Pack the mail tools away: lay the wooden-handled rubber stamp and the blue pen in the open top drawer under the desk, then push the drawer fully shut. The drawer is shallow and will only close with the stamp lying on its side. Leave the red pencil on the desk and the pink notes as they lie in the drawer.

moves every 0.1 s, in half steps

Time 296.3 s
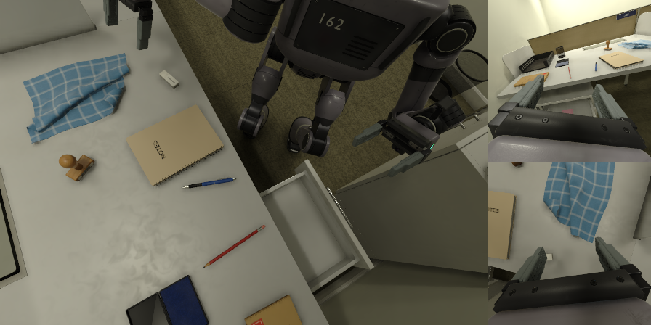C570 R443617373472590467421497561094e515570347 L589608298413511452460541582094e666661355

L446502497511496494460
L418504498515492490460
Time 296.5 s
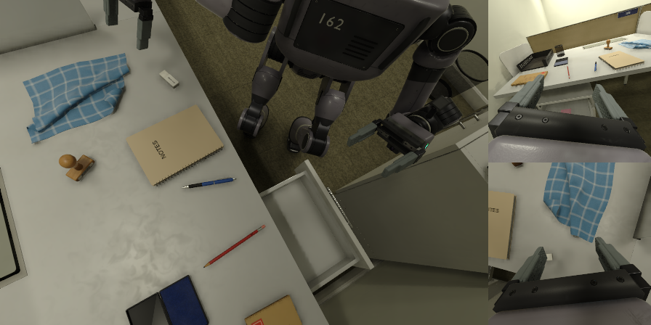C570 R443617373472590468421497561094e515570347 L584609297414514451459539583094e661660352

L404510503518488486500
L395512508518484486464e385488466
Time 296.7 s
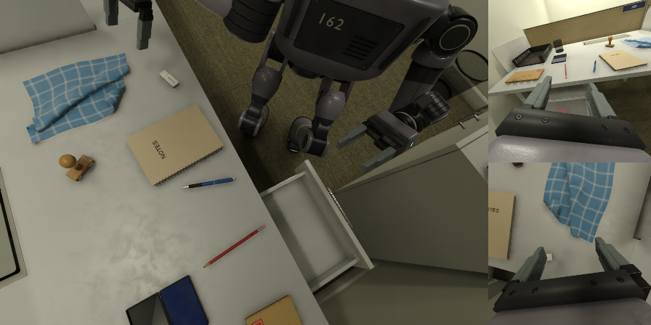C570 R443617373472590468421497561094e515570347 L574610297417521449458536583054e651659346

L396514509518484486500e389482477
L395514510516488487500e444454437
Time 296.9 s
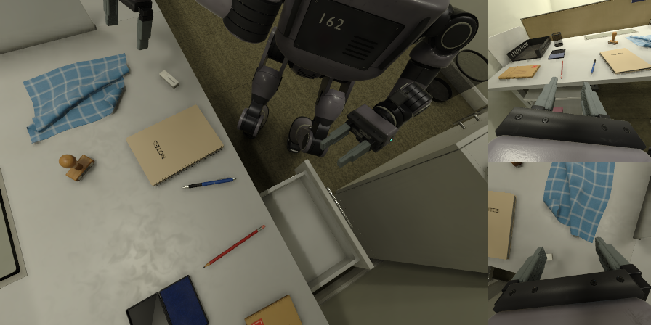C570 R443617373472590468421497561094e515570347 L566611298420527446455534583046e639657344

L399518506515490490500e504416387
L402526495515492490500e500414396
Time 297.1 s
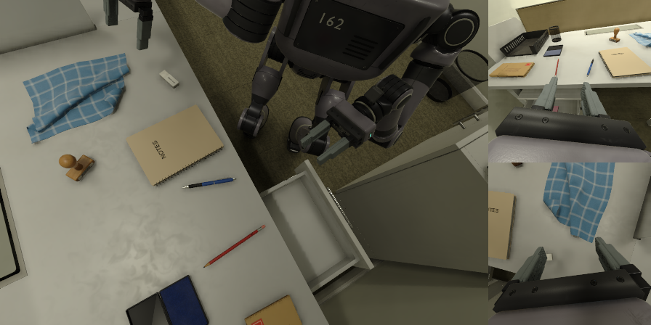C570 R443617373472590468421497561094e515570347 L552613299424534444453530583046e639650333

L402530491518498491500e460436442
L398532491520504494500e438462481
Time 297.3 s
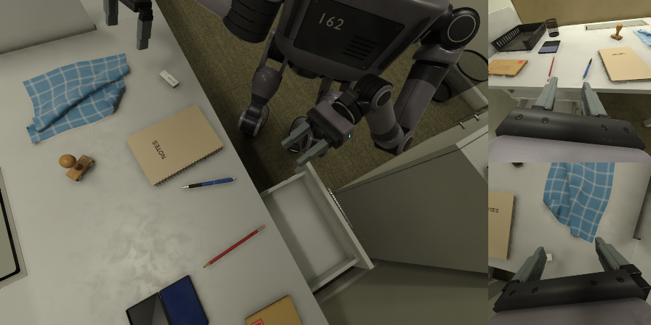C570 R443617374472590468421497561094e515570347 L544615298427539444452529583046e635642326

L398534486519508497500e433474497
L399538481519514497500e438476503
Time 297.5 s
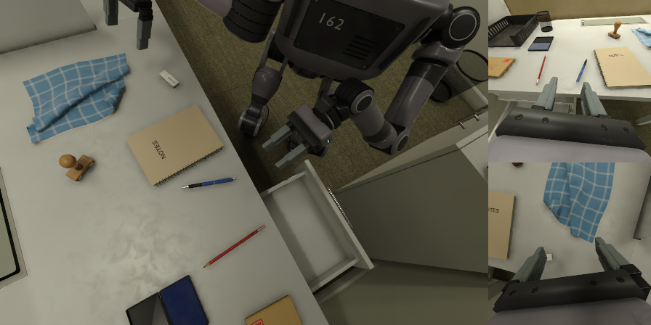C570 R443617373472590467421497561094e515570347 L531619297427545449454523586046e627639326

L402540477520518499500
L405542471519522501500
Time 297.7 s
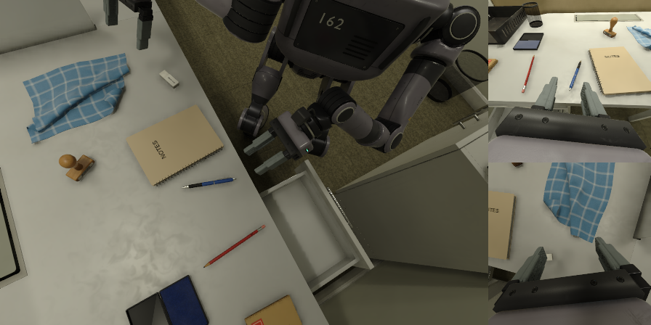C570 R443617373472590467421497561094e515569347 L521623294424549457460517590046e621636326

L409546469519524501500e455460492
L420544468520524503500e461452487
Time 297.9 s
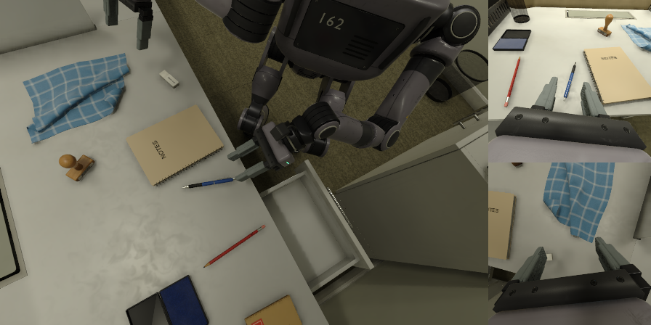C570 R443617373472590468421497561094e515570347 L511628291421552466467511594046e616633325

L433542467518520504500e461454491
L452536473515514503500
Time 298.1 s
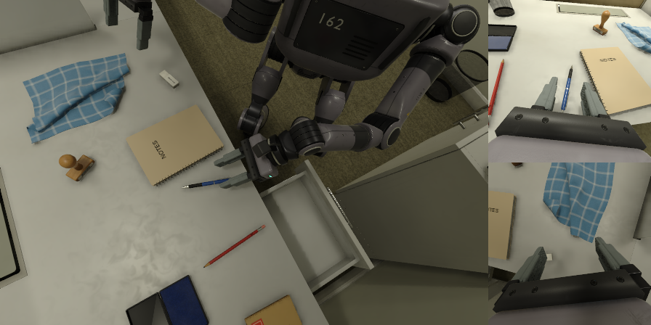C570 R443617373472590468421497561094e515570347 L504632288419553476474505597046e612627324

L466532482510510502500
L482518491505506502500
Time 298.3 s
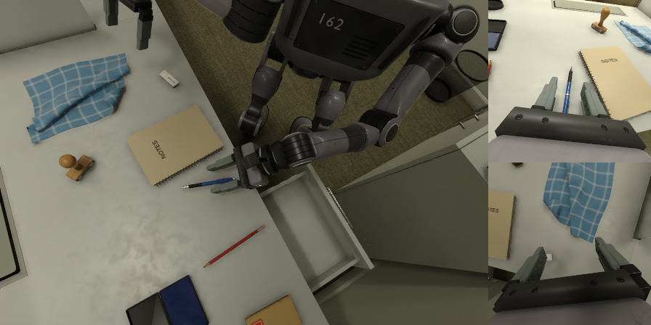C570 R443617373472590468421497561094e515570347 L500635287418554480477502597046e608624325

hold
hold
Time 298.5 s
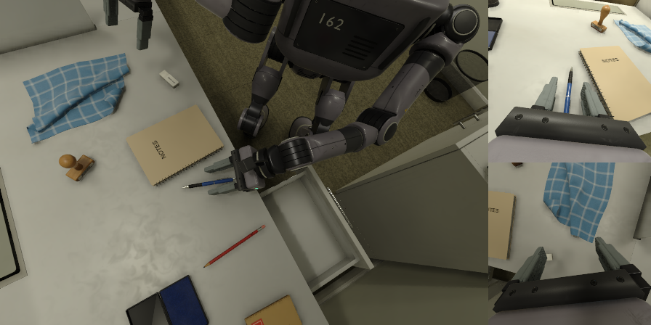C570 R443617373472590468421497561094e515570347 L499637286418554482479500598046e608624325

hold
hold
L499502498
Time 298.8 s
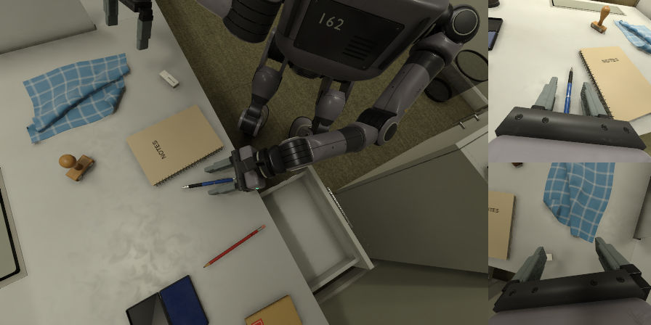C570 R443617373472590467421497561094e515570347 L499637286418554482479500598046e608624325

L497506499
L494508501
